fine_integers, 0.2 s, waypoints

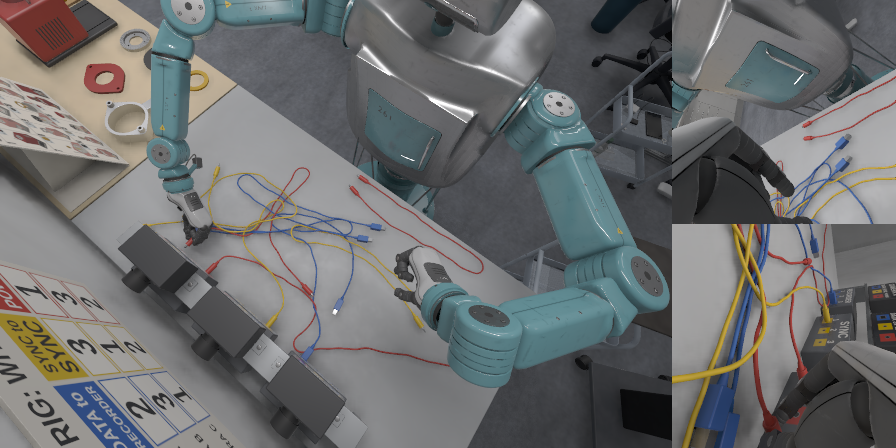R 663 -247 35, 58 -3 -81, 4 100 -1, 0, tips 15 36 124, 16 57 125, 7 44 64. L 486 208 253, 18 -25 -95, 81 58 0, 12, tips 15 -28 124, 15 -66 126, 6 -43 74. Base. Camera 659 174 809, -31 -20 -93, -62 78 4
66296,-24706,3513,469,25196,-283,0,1487,3573,12360,1599,5666,12520,677,4422,6359,48584,20773,25292,13073,25390,-2026,1184,1548,-2770,12433,1505,-6588,12553,634,-4320,7399,0,0,0

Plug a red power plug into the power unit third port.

66295,-24727,3488,493,25223,-285,0,1895,6549,10996,2185,2822,10944,669,4418,6340,48603,20772,25292,13070,25393,-2031,1197,1562,-2748,12407,1493,-6614,12528,666,-4407,7367,24,-1,0
